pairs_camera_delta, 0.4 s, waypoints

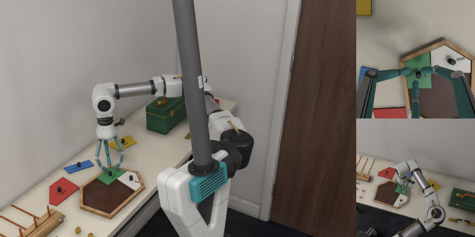R -270 191 1673, 1 87 49, 32 46 -83, 27, tips 0 -20 199, 17 10 199, -18 10 199. Base. Camera 1861, 0 -86 -51

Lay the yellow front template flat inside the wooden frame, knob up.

position x=+10 y=-62 z=+82 rotation rx=+0.3 ry=-25.4 rz=-14.0 grip=+1 thumb thumb_x=+0 thumb_y=+0 thumb_z=+0 index index_x=+0 index_y=+0 index_z=+0 middle middle_x=+0 middle_y=+0 middle_z=+0 | base forward=+0 left=+0 turn_left=+0.0
